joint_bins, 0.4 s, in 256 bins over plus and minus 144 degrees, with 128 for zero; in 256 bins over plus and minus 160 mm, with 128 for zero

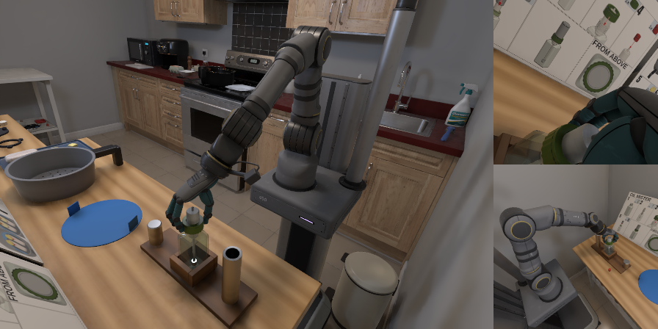R joints -9 7 -5 117 -37 30 60, 499 -6 145, -1 2 -100, 89 -46 -1, 36, tips 12 15 104, 18 64 105, 3 64 105. Torso joints 579. Base. Camera 770 317 500, -72 -53 -46, -62 78 7

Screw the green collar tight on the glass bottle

122 140 126 112 132 156 160 68 128 123 129 128 131 128 127 129 129 128 128 128 128
